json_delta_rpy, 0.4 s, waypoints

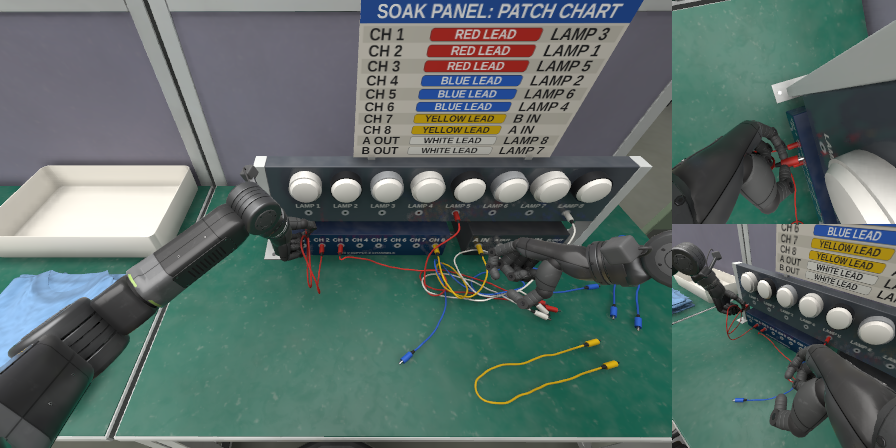R 347 -276 1027, -20 46 -86, 95 30 -6, 13, tips 17 27 106, 17 67 107, 6 44 74, -10 40 66, -22 39 59. L 547 56 939, 44 -74 -50, 0 -56 83, 1, tips 17 -35 107, 21 -56 108, 7 -46 63, -10 -43 55, -23 -42 51. Base. Head 0 47. Camera 71 -2 1485, 68 0 -73, 0 -100 0

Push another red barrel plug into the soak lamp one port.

{"right": {"position": {"x": -0.6, "y": 0.4, "z": 0.4}, "rotation": {"roll": 0.0, "pitch": -0.1, "yaw": 0.0}, "thumb": {"thumb_x": -0.4, "thumb_y": -0.5, "thumb_z": 0.1}, "index": {"index_x": 0.0, "index_y": -0.2, "index_z": 0.0}, "middle": {"middle_x": 0.0, "middle_y": 0.1, "middle_z": 0.0}, "ring": {"ring_x": 0.0, "ring_y": 0.1, "ring_z": -0.3}, "little": {"little_x": 0.4, "little_y": 0.8, "little_z": -0.6}}, "left": {"position": {"x": 6.0, "y": 1.0, "z": -1.0}, "rotation": {"roll": 0.0, "pitch": 4.0, "yaw": -1.0}, "grip": 0.00, "thumb": {"thumb_x": 2.2, "thumb_y": -10.5, "thumb_z": -5.6}, "index": {"index_x": -0.4, "index_y": 10.0, "index_z": -5.4}, "middle": {"middle_x": 0.0, "middle_y": 0.0, "middle_z": 0.1}, "ring": {"ring_x": -0.4, "ring_y": 0.7, "ring_z": 0.6}, "little": {"little_x": 0.4, "little_y": 0.0, "little_z": 0.2}}}
